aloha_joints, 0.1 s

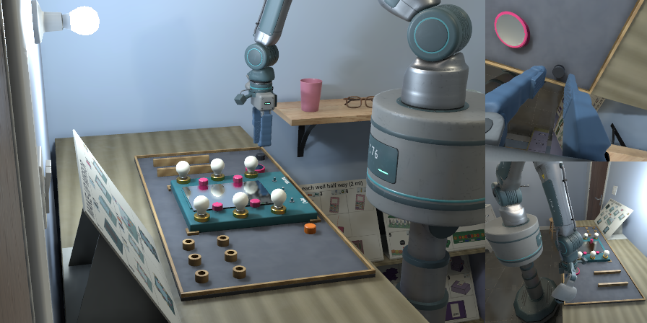R joints 50 50 112 0 18 130, 350 -380 63, 0 -1 -100, 1 -100 1, 35. Torso joints 356. Base. Camera 948 1399 663, -28 -90 -34, -96 29 1
[0.870, 0.865, 1.948, -0.008, 0.321, 2.274, 0.39, 0.356, 0.000, 0.000, 0.000]

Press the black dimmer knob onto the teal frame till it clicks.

[0.870, 0.867, 1.946, -0.009, 0.321, 2.275, 0.39, 0.356, 0.000, 0.000, 0.000]
